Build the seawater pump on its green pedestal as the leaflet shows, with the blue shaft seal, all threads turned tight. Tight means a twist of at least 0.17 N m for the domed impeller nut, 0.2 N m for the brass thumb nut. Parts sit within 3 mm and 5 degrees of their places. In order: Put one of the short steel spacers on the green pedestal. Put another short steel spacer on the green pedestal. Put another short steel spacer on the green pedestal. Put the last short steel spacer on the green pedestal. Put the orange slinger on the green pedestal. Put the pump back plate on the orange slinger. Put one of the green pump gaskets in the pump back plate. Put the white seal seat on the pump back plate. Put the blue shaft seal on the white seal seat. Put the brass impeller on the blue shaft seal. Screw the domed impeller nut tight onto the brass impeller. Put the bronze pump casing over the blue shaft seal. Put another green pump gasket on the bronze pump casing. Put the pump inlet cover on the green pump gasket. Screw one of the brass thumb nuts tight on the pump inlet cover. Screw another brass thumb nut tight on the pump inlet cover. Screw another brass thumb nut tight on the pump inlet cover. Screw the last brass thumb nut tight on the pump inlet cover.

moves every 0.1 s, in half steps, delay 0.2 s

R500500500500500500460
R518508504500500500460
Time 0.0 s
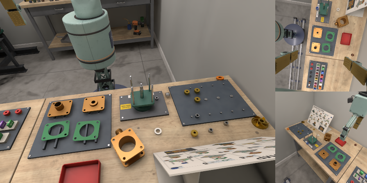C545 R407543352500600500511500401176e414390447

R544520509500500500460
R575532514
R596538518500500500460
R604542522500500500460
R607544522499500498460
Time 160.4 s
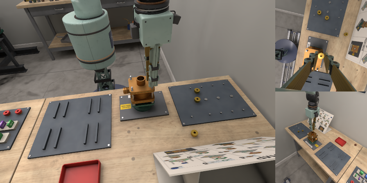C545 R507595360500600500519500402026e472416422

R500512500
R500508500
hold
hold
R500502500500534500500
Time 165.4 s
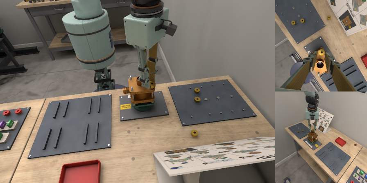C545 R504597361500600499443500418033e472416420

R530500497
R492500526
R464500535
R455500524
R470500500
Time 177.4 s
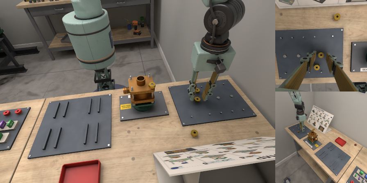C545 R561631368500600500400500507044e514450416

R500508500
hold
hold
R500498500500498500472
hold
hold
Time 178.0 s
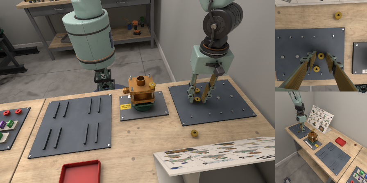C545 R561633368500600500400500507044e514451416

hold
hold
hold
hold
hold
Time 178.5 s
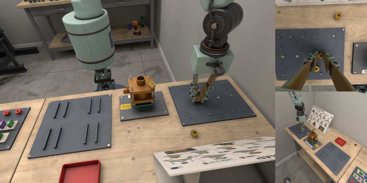C545 R561633368500600500400500506026e514451416

R500472500499492498500
R496442501499482498500
R481412502500468500500
R467404502501454502500
R446406505502448503500
R432414509501446502500
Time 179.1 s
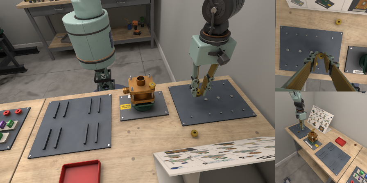C545 R557617368501600499401501484026e507439421

R419426508501448502500
R412434509502450503500
R404442509502452506500
R402452509502452506500
R397458510501452504500
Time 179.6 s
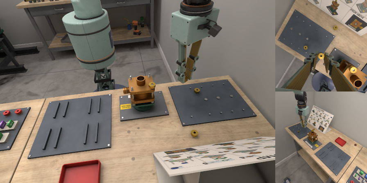C545 R537598370502600499419501441026e490420427

R394464509502450503500
R393470510502450503500
R390476510501448504500
R390482510501444504500
R391490512501438504500
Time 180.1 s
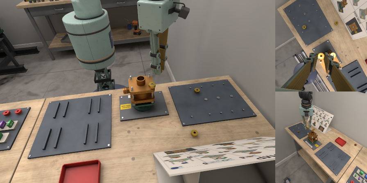C545 R509589373502600499453500412026e471408431

R403502510501434504500
R419512508501432504500
R446522505501442504500
R471528502501456504500
R491522502499476506500
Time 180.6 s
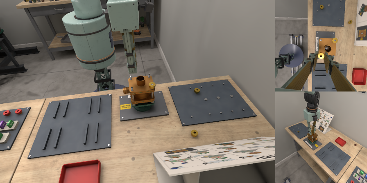C545 R486590375502600500512500401026e459404431

hold
hold
R500500500500500500500
hold
hold
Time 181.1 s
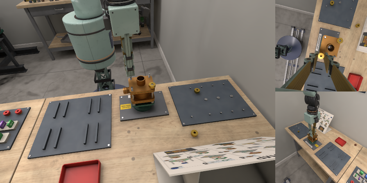C545 R486592375500600500519500402026e460406429

hold
R500504500
R500508500
R500512500
R500512500
R500510500
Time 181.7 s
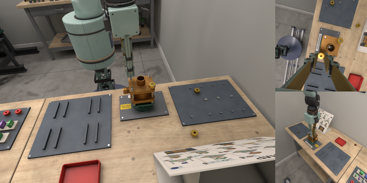C545 R486594375500600500519500402026e461407428

R500510500
R500510500
R500512500
R500508500
R500504500
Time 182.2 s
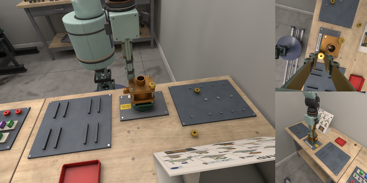C545 R486597375500600500519500402026e462409426

hold
hold
R500504500500534500500
R500504500500568500500
R500504500500584500500
R500504500500584500500
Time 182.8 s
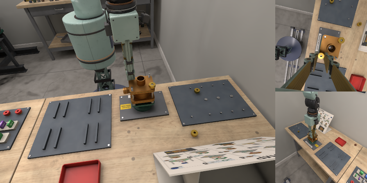C545 R486597375500600500495500400026e462409426

R499504498500582500510
R499504498500558500506
R499504498500526500500
hold
hold
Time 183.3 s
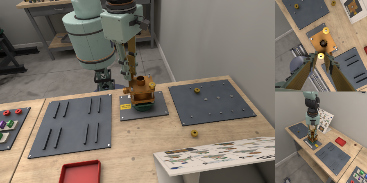C545 R486598375500600500443500418032e462409425

R488498504
R475498506
R494498492
R530500473
R542500476
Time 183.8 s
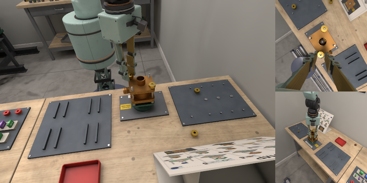C545 R483597376500600500443500418033e461408425

R530500497
R494500525
R463500538
R456500525
R470500500
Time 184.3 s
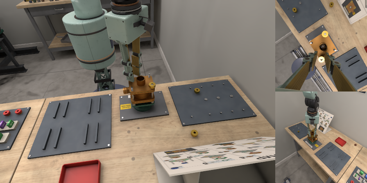C545 R486597376499600499443499418033e462408426

R507500472
R537500462
R545500474
R527500500
R494498525
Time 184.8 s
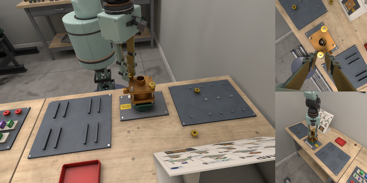C545 R488597373500600501443501418033e463410424

R463500538
R456500525
R470500500
R507500472
R537502462
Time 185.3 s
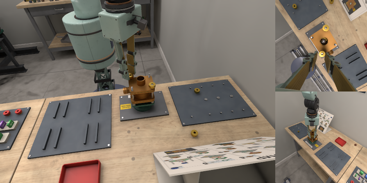C545 R483597377500600499443499418032e460408426

R544500475
R529502498
R494500525
R463500538
R456500525
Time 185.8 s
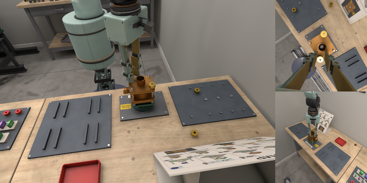C545 R490597373499600501443500418033e464410425

R471500502
R507500472
R535500464
R544500475
R529502498
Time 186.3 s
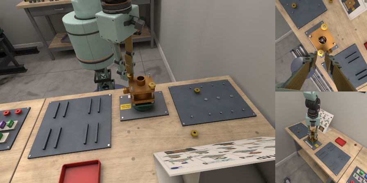C545 R486597374500600501443501418033e462409425

R495498526
R463498538
R455500524
R470500500
R505500474
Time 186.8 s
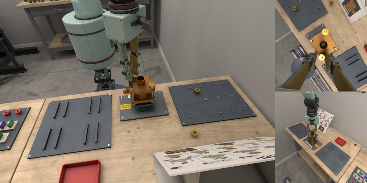C545 R484597377500600499443499418032e461408426

R535500464
R544500475
R530500497
R495500524
R463500538
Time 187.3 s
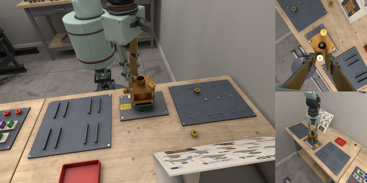C545 R489597373499600501443501418032e464410424

R456500525
R471500502
R507500472
R535500464
R544500475
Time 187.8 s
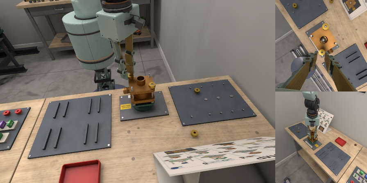C545 R483597376500600500443500418032e460408425

R529500498
R495500526
R463498538
R454500525
R470500500
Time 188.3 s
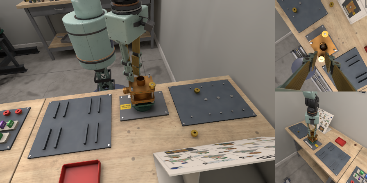C545 R488597375499600500443499418033e462408426

R508500474
R538500464
R544500475
R529502498
R494500525
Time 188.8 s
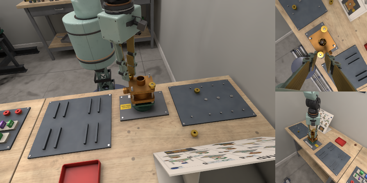C545 R488597373500600501443501418033e463410424

R463500538
R455500524
R470500500
R505500474
R536500465
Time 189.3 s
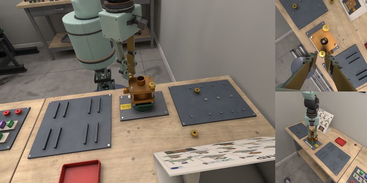C545 R483597376500600499443499418032e460408426

R545500474
R530502497
R495500526
R462500539
R454500525
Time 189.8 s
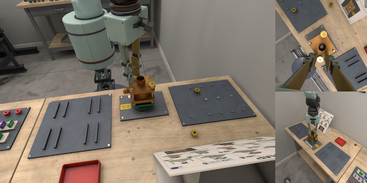C545 R489597374499600500443500418034e464410425

R470500500
R507500472
R537500462
R544500475
R529500498
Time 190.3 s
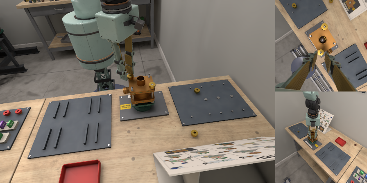C545 R486597374500600501443501418033e462409425

R494500525
R463500538
R455500524
R470500503
R486500488
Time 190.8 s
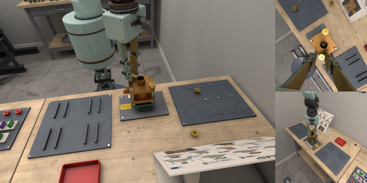C545 R484597377500600499443499418032e461408426

R494502492
hold
hold
R523500480
R545500466
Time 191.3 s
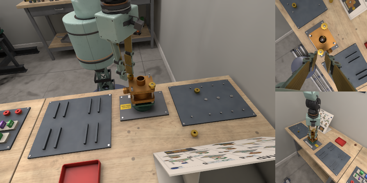C545 R482597376500600501443501418033e460408425

R545500476
R522500503
R486500528
R461500534
R457500520
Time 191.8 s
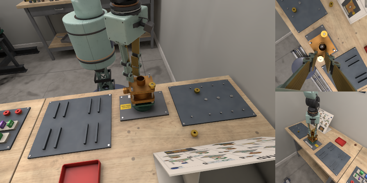C545 R488597375499600500443500418032e463409425

R476500495
R514500469
R538500464
R527500482
R499500506497500500481
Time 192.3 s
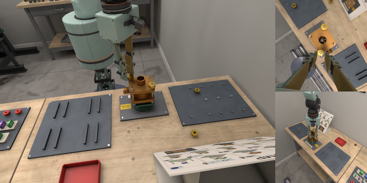C545 R485597375500600500443501418033e462409425

R489500516
hold
hold
R497500500501506502500
R497502500501534502500
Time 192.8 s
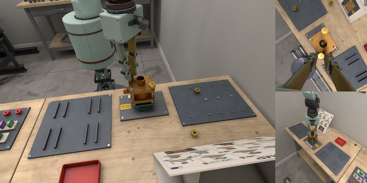C545 R486597375501600499443500418026e462409426

R498502501501564502500
R498504501500582500500
R498506501500586500500
R499506498500584500500
R500506497500584500500
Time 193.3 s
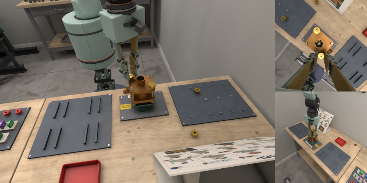C545 R486597375500600500412500452026e462409425

R500506497500586500500
R500504497500588500500
R499504498500588500500
R499504498500588500500
R498504501500578500500
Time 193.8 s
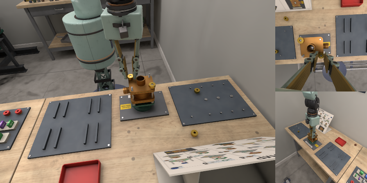C545 R486598375500600500405500532026e462409425

R500504500500548500500
hold
hold
R500502500500534500500
R500502500500568500500
